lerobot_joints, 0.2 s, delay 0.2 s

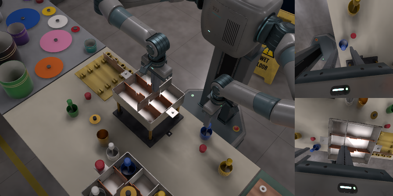R joints 98 23 -89 111 -81 91 -91, 519 -38 1079, 0 0 -100, 0 -100 0, 1. L joints 106 43 -120 140 -98 69 5, 403 200 954, 1 0 -100, 100 0 1, 50. Torso joints 750. Base. Camera 1089 481 2111, -40 -40 -82, -71 70 1
{"right_j1.pos": 98.4, "right_j2.pos": 22.7, "right_j3.pos": -88.5, "right_j4.pos": 111.3, "right_j5.pos": -81.4, "right_j6.pos": 91.5, "right_j7.pos": -91.0, "right_grip.pos": 1, "left_j1.pos": 105.6, "left_j2.pos": 43.5, "left_j3.pos": -120.0, "left_j4.pos": 140.1, "left_j5.pos": -98.1, "left_j6.pos": 69.3, "left_j7.pos": 5.0, "left_grip.pos": 39, "t1.pos": 750.0, "forward.pos": 0.0, "left.pos": 0.0, "turn_left.pos": 0.0}

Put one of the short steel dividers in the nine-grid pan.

{"right_j1.pos": 97.3, "right_j2.pos": 22.9, "right_j3.pos": -89.2, "right_j4.pos": 111.7, "right_j5.pos": -82.8, "right_j6.pos": 90.8, "right_j7.pos": -90.9, "right_grip.pos": 0, "left_j1.pos": 105.6, "left_j2.pos": 43.4, "left_j3.pos": -120.0, "left_j4.pos": 140.1, "left_j5.pos": -98.1, "left_j6.pos": 69.3, "left_j7.pos": 5.0, "left_grip.pos": 39, "t1.pos": 750.0, "forward.pos": 0.0, "left.pos": 0.0, "turn_left.pos": 0.0}
